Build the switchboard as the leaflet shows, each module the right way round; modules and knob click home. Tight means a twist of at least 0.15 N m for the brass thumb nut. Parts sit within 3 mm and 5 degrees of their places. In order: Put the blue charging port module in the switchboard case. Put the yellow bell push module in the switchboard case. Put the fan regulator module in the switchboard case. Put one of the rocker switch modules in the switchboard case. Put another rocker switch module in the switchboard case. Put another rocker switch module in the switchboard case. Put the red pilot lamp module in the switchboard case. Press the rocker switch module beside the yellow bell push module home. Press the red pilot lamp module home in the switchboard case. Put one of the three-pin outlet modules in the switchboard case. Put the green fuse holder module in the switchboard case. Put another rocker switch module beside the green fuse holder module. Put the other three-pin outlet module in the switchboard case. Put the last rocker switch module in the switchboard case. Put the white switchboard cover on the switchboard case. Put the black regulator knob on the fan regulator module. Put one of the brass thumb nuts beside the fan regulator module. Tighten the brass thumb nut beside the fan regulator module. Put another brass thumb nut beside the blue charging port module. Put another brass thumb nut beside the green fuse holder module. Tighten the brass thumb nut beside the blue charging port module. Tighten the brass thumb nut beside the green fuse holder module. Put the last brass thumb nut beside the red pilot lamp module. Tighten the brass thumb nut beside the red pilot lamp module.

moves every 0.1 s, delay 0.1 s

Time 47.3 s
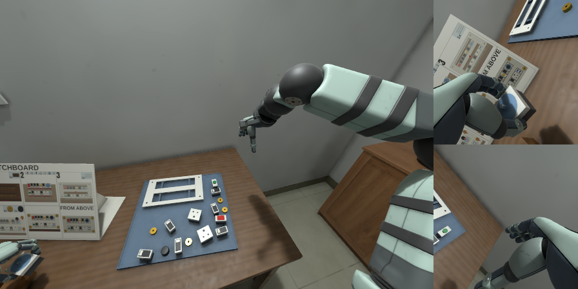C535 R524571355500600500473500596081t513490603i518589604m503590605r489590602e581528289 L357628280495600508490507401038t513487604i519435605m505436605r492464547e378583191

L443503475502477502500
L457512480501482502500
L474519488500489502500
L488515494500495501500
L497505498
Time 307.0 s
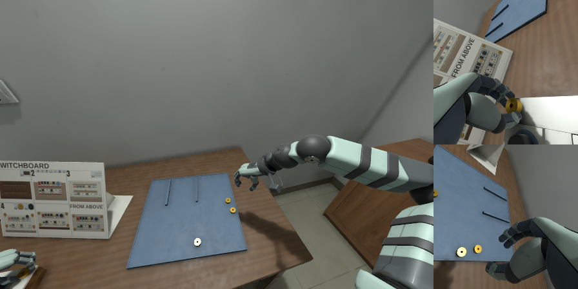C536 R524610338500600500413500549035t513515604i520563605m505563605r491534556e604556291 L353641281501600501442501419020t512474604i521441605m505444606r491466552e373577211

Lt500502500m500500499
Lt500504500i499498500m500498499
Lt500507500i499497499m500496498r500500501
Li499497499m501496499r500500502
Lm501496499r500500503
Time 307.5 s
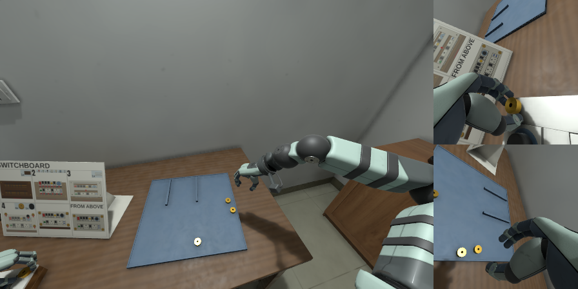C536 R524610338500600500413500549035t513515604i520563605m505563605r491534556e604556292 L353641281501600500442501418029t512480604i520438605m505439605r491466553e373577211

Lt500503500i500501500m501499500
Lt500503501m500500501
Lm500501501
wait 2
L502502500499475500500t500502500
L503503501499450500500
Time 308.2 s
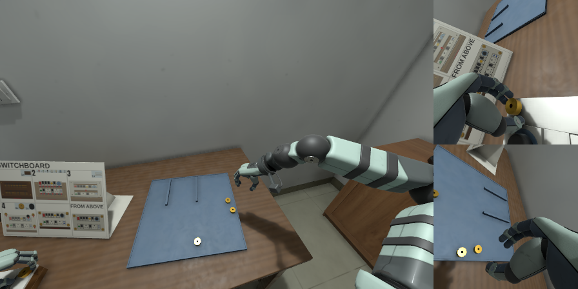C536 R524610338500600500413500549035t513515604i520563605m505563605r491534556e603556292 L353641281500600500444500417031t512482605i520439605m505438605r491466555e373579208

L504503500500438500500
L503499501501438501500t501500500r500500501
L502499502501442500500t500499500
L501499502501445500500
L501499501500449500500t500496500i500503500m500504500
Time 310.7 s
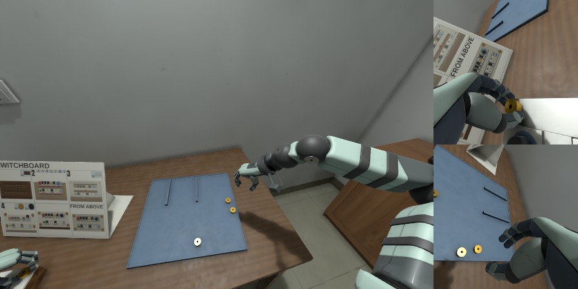C536 R524610338500600500413500549035t513515604i520563605m505563605r491534556e604556291 L353642281500600499452499412021t515476604i519444605m505442605r491466553e374581204

L502499500500438500500m500497500
L501499501500440500500i500496499
L501500502500444500500t499503500i500499500r500500501
L501500501500447500500t498498500i500502500m500502500r500500503
L501499500500452500500t498495500i500503500m500505500
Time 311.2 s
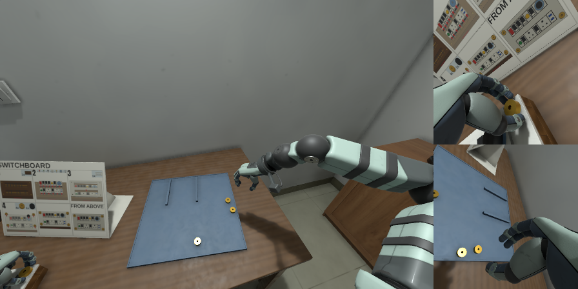C535 R524610339500600500413500549035t513515604i520563605m505563605r491534556e603556292 L354642282501600499552499415029t515481604i520439605m505439605r491466553e376588196

L501499499500455500500i500504500
L500499500501460501500t499495500i500504500m500505500
L500499500501475501500t500496500i500504500m500505500
Lt500501500i500504500m500499500
Li500504501m500499500
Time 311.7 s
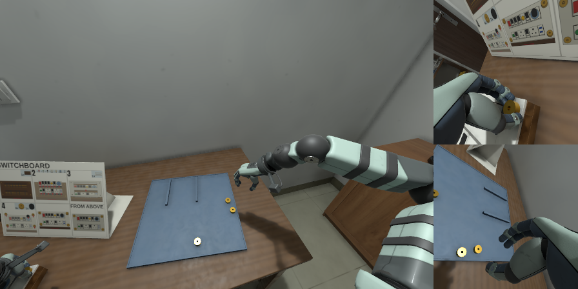C536 R524610338500600500413500549035t513515604i520563605m505563605r491534556e603556291 L354642282500600500592500461019t512476605i520445605m505444606r491466556e373577209

L501499498500503500500i500502500
L501499499500518500500t501492498i500502499m500505499r500500499
L501500499500534499500t501488497i499504498m500507498r500500497
L500500498500543500500t501487496i499505498m500508497
L500499498500548500500t500487496i499506498
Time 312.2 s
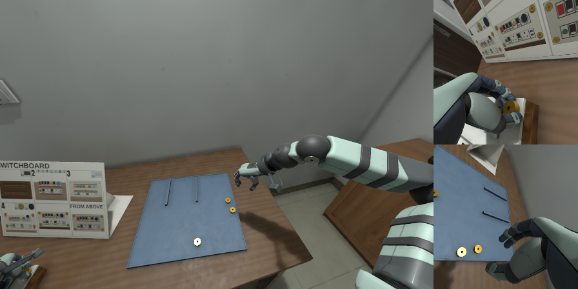C536 R524610338500600500413500549035t513515604i520563605m505563605r491534556e603556291 L354642282501600500576499435017t514475604i520446605m505444605r491466554e376587197

L499499499500551500500t500485495i499507498m500508497r500500498
L499499499501555500500t499484495i499508498m500509497r500500498
L499498499501559501500r500500498
L499498498501562501500r500500498
L498498499500562500500t499486496i499506498m499507498
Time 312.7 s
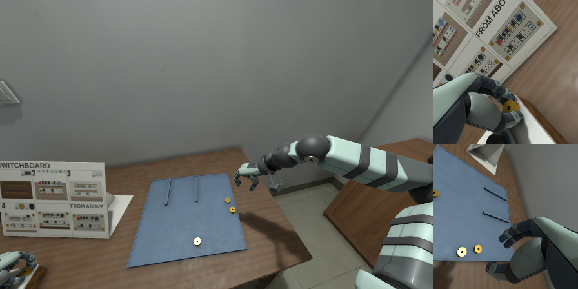C535 R524610339500600500413500549035t513515604i520563605m505563605r491534556e603556292 L354642281500600499488499401016t514474604i520446605m506445605r491466551e375584200

L499497500500542500500t499494499i500503499m500503499
L499497500500518500500t500501500i500501500m500501500r500500501
Lt499501500i499500500m500499500
L500498499500500500500i499499500
Lt499501499m500499499
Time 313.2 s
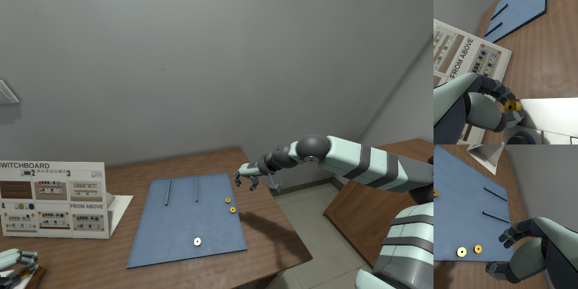C536 R524610338500600500413500549035t513515604i520563605m505563605r491534556e603556292 L353642281500600500442500418019t515476605i520444606m506443606r491466551e373577211

Lt499502499i500499499m500498499
Lt499507499i500495499m500494499r500500501
Lt498507500i500494499m500496500r500500503
Lt498505500i500495500m500498500
Li500499500r500500503
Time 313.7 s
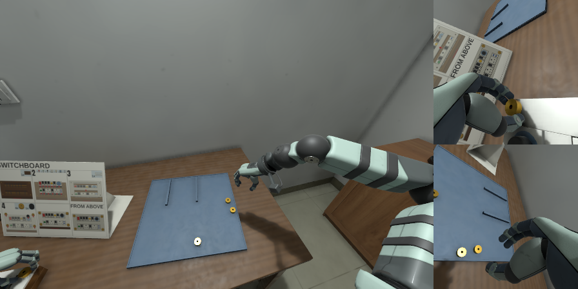C536 R524610338500600500413500549035t513515604i520563605m505563605r491534556e604556292 L353642281500600500442500418030t514482604i520439605m506438605r491466553e373577212

hold
hold
L501500499500476500500
L502500499500451500500
L503498499501439501500
L502498500500438501500
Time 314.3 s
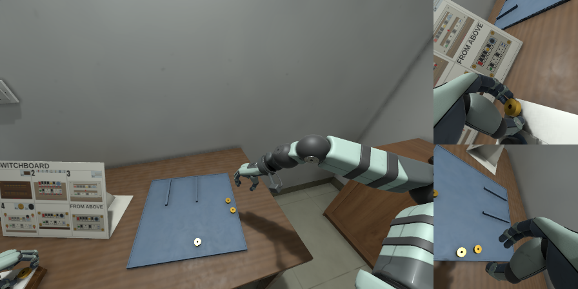C536 R524610338500600500413500549035t513515604i520563605m505563605r491534556e604556291 L354642281500600499484499401031t513483604i520439605m506439605r491466555e376587196

L501499502500442500500
L501500502500446500500i500499500
L501500501500450500500t500497500i500502500m500503500
L501499500501455500500t500496500i500504500m500505500
L501498499501457500500
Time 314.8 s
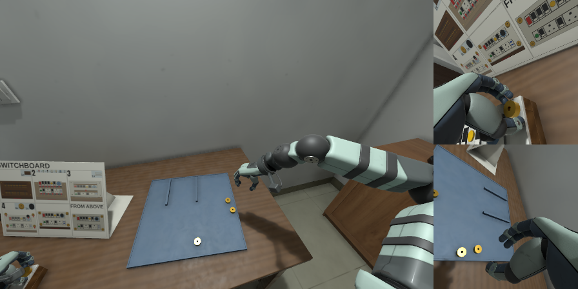C536 R524610339500600500413500549035t513515604i520563605m505563605r491534556e603556292 L354642282500600499573499432029t513482604i520439605m506440605r491466555e375584201

L500498499501468501500i500503500m500505500
L500498500500485501500t500497500i500504500m499500500
L500499499500496500500t500498501m500499500
Lt500497501i500503501
L501500498500510499500t500497501i500504501
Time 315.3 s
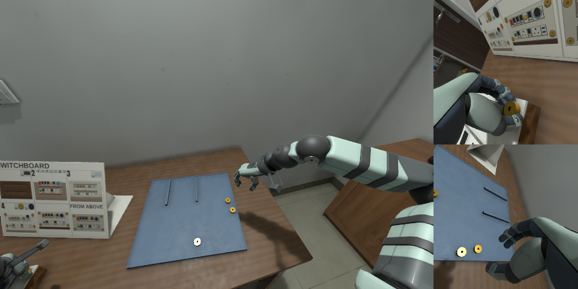C536 R524610338500600500413500549035t513515604i520563605m505563605r491534556e603556291 L354642282499600500592500462021t513478604i520445605m505442605r491466555e373577210

L501500499500526499500t500495500i500499500
L501500499500538500500t500494500
L500499498500544500500t500497499i500504499m500501500
L499499498501548500500t499492497i499509498m500504498r500500499
L499499499501553500500t499486495i499513497m499508497r500500497
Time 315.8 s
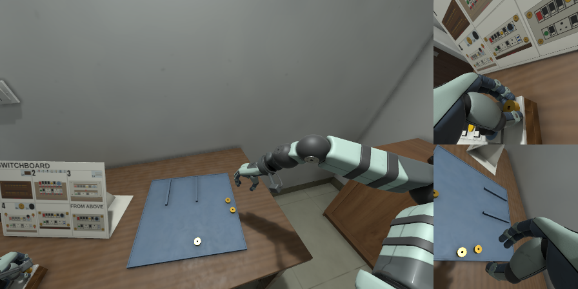C535 R524610339500600500413500549035t513515604i520563605m505563605r491534556e603556292 L354642282501600499558499418019t514475605i520445606m506442605r491466555e377590195

L499499499501557501500t499483494i498512497m499509497
L498498498501560501500t500489497i499507498m500505499r500500499
L498498498501562500500t500498499i499500499m501500500r500500502
L498498499501555500500t500501500i500499500m501498500
L498497500501532500500i500499500m500498500
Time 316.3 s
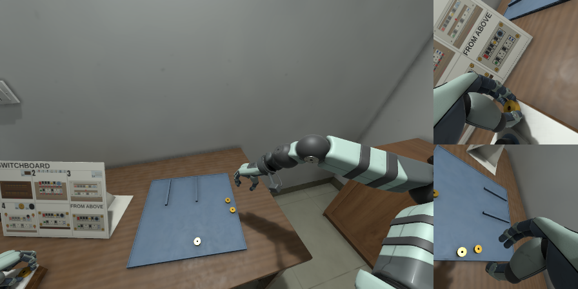C535 R524610339500600500413500549035t513515604i520563605m505563605r491534556e603556292 L353642281500600500458500409018t515475604i520445606m506443605r491466554e373579208

L500497500500503500500t499501500i500499500m500498500
L501499499499472500500t498501500m500498500
L501499499499450500500t498504500i499496500m500496500
L502499500500439500500t498507500i499493500m500495500
L502499501501438500500t499506500i499493499m500497500r500500501
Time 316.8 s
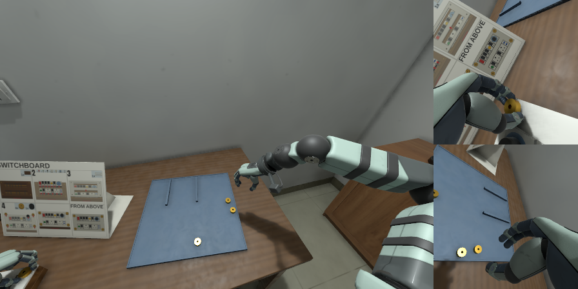C535 R524610338500600500413500549035t513515604i520563605m505563605r491534556e604556292 L353642281500600499488499401025t514478605i520442606m506439605r491466555e376588197

L502499502500443500500i500497499
L501499502500447500500t499497500i500503500
L501500500500451500500t499494500m500504500
L500499499500456501500i500504500
L500499499500458501500t500495500i500506500m500504500
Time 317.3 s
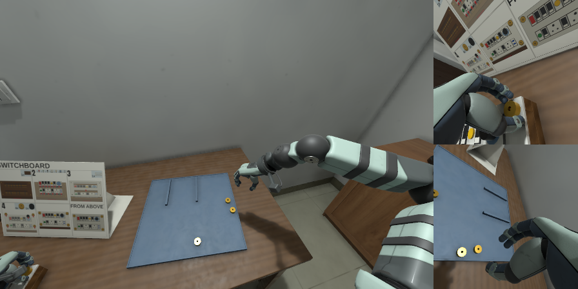C536 R524610339500600500413500549035t513515604i520563605m505563605r491534556e603556292 L354642282500600499575499434027t513479605i520440606m506439605r491466555e374583201

L500498500501471500500t500495500i500506500m500505500
L500498500501487500500
Lt500501500i500506500m500504501
L501500498500501500500t501497499i500502499m499500500
L501500499500514500500t501490497i500505498m499503498r500500499
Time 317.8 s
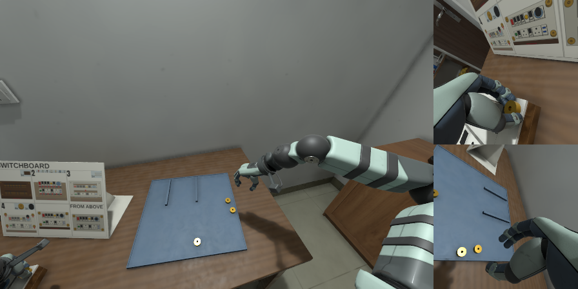C536 R524610338500600500413500549035t513515604i520563605m505563605r491534556e603556292 L354642282500600500593500462019t512477605i520446606m506444606r491466555e373577210

L501500499500529500500t501483495i499507497m499506497r500500497
L501499498500539500500t501481494i499509497m500508497
L500499498500545500500
L499499499500549500500r500500498
L499499499501553500500r500500498
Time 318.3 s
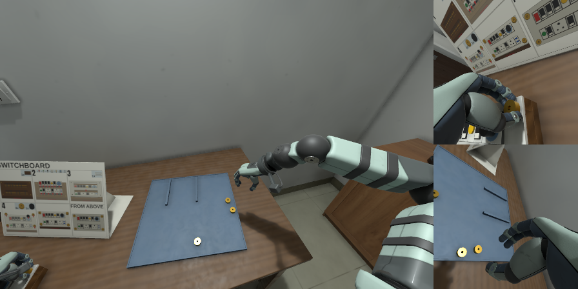C535 R524610339500600500413500549035t513515604i520563605m505563605r491534556e603556292 L354642282500600499555499416016t513474604i521447605m505444605r491466553e377590195

L499499499501558500500r500500498
L499498499500561500500r500500498
L498498499500562500500
L498497499501551500500t500491498i499505499m500504499
L499497500501527500500t500499500i500501500m500501500r500500501
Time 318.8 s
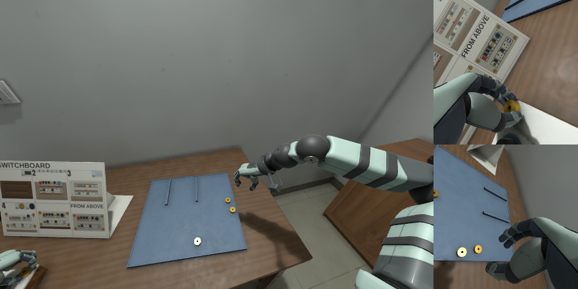C535 R524610339500600500413500549035t513515604i520563605m505563605r491534556e603556292 L353642281500600499455500411016t514474604i521446605m505444605r491466550e373578209

Lt499501500i500500499m500499500
Li500500499
Lt499501500i499500500m500499500
Li499500500m500499500
Lt499505500i500496500m500496500
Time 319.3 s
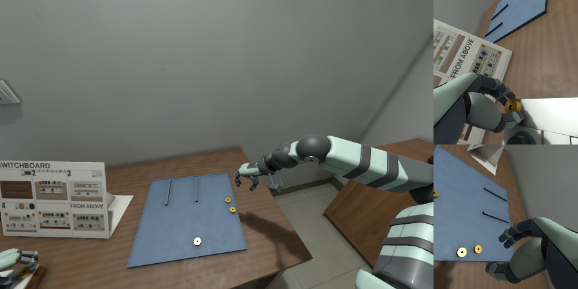C535 R524610339500600500413500549035t513515604i520563605m505563605r491534556e604556292 L353641281500600500443500418020t514476605i521444605m505442605r491466551e373577211

Lt499508499i499494500m500495500r500500502
Li499494500r500500503
Lt499503500i499497500m500499500r500500504
Lm500501500
Li500501500
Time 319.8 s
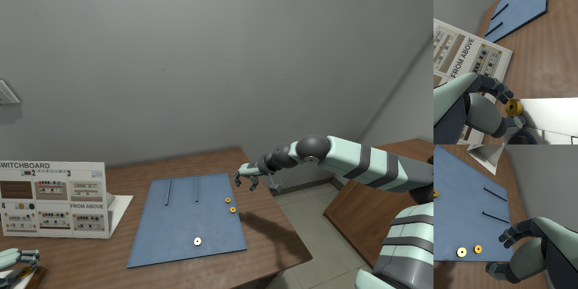C536 R524610338500600500413500549035t513515604i520563605m505563605r491534556e604556292 L353641281500600500443500418032t513482604i520438605m505438605r491466554e373577211

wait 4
L501500498
Lt499501499
hold
hold
hold
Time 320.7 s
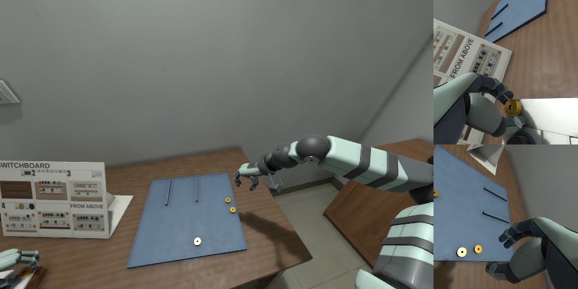C536 R524610338500600500413500549035t513515604i520563605m505563605r491534556e604556292 L353642281500600500443500418030t513482604i520439605m505439605r491466555e373577211

L501500500500476500500
L501500501500451500500
L502498500501439500500t500500501
L502498500501439500500
L502499502500442500500
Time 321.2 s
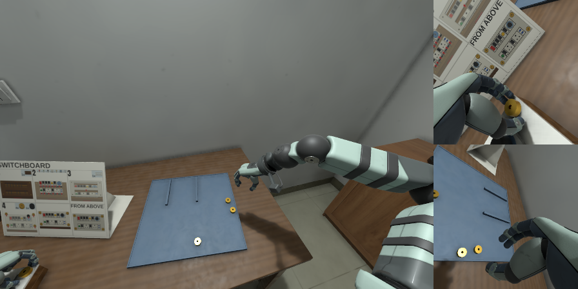C535 R524610339500600500413500549035t513515604i520563605m505563605r491534556e604556292 L354642282500600500517500401031t512483604i520439605m505439605r491466555e377590195

L501500502500446500500
L501500501500450501500t500496500i500504500m500504500
L501499500500455501500t500494500i500505500m500505500
L500498499500458500500i500505500m500505500
L500498499501469500500t500495500i500505500m500505500
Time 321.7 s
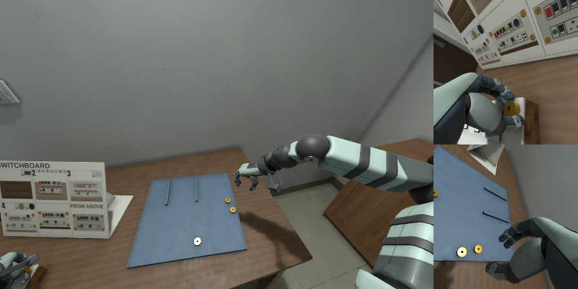C535 R524610339500600500413500549035t513515604i520563605m505563605r491534556e603556292 L354642282500600499586500449022t512478605i520443605m505443605r491466555e373580206

L500499499501484500500t500495500i500505500m500501500
L500499499500495500500t500495500i500505500
Lt500500499i500506500
L501500499500510500500t501495498i499502499m500504499
L501500499500527500500t501488496i499505498m500507498r500500498
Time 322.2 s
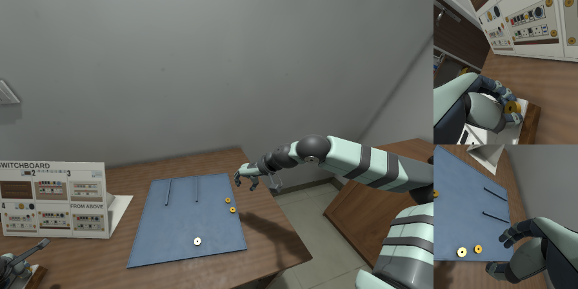C536 R524610338500600500413500549035t513515604i520563605m505563605r491534556e603556291 L354642282499600500591500458018t512477605i520448606m505444606r491466555e373578209

L501500498500538499500t501485496i499505498
L500499498500544500500i499507498m500507498r500500497
L500499498500549500500t500485495m499508497
L499499499501552500500t500483495i498509497m499509497r500500498
L499499499501557500500r500500498
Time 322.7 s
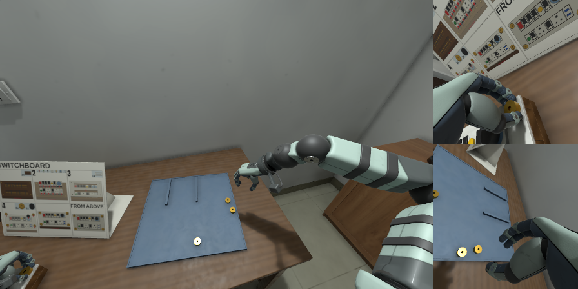C535 R524610339500600500413500549035t513515604i520563605m505563605r491534556e603556292 L354642282500600499532499405016t514475604i520447605m505445605r491466552e377591194

L498498498501560500500t500489497i499506498m500505498
L498498498500562500500t500497499i500501500m500501500r500500501
L498498499501555500500t499500500i500499500m500499500
L499497500501532500500t499501500m500499500
L500498500500504500500t498501500i500500499m500499500
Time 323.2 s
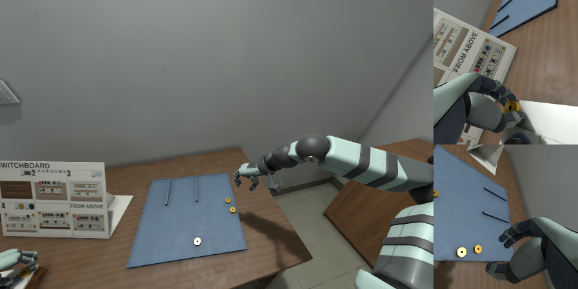C536 R524610338500600500413500549035t513515604i520563605m505563605r491534556e603556291 L353642281500600501444501417019t515476605i520445606m505444606r491466552e373577210

L501499499499472500500t498501500i500500499m500498500
L501499499499449500500t498503500i500497500m500496500
L502499500500439500500t498507499i500492500m500495500r500500501
L502499501500439501500t499505500i499492500r500500502
L501500501500442500500i499495500r500500503
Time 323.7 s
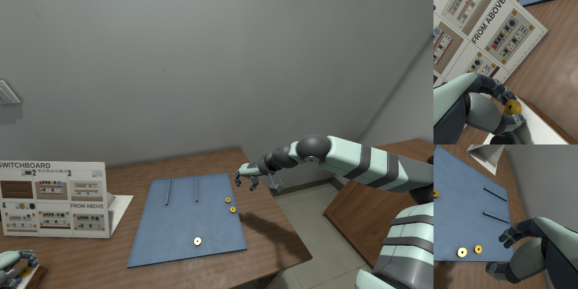C535 R524610339500600500413500549035t513515604i520563605m505563605r491534556e604556292 L354642282500600499522499402030t513482604i520439605m505439606r491466553e377590195

L501499501500447500500t500498500i500502500m500502500
L501500500500452500500t500494500i500505500m500506500
L501499500500456501500t500494500i500505500
L500499500500458501500t500495500i500506500m500506500
L500499500501471501500t500496500i500505500m500506499
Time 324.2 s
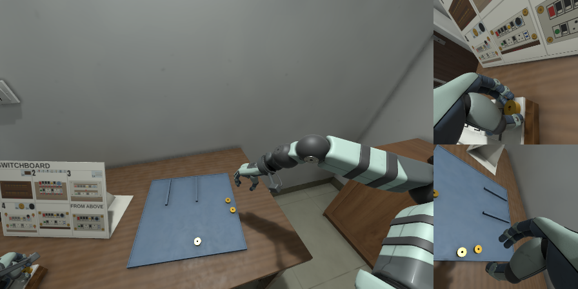C535 R524610339500600500413500549035t513515604i520563605m505563605r491534556e603556292 L354642282500600499588500452022t513477605i520442606m505443606r491466555e373579207

Lt500496500i500506500m500501499
Lt500501500i500506500
Li500506500
L501499499500513499500t500495499i500502499m500504499
L501500499499529499500t501488497i499505498m500506498r500500499
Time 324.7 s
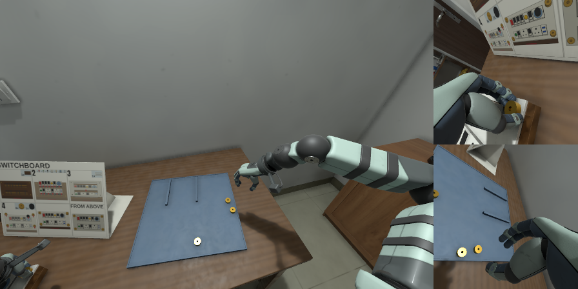C536 R524610338500600500413500549035t513515604i520563605m505563605r491534556e603556291 L354642282500600500590500456019t513477605i520448606m505444605r491466555e373578208

L501500498500539500500t501482495i498507497m500509497r500500497
L500499498501545500500t501482494i498509497m500509497
L500499498500549500500
L499499498500553501500r500500498
L499499498501558501500r500500498
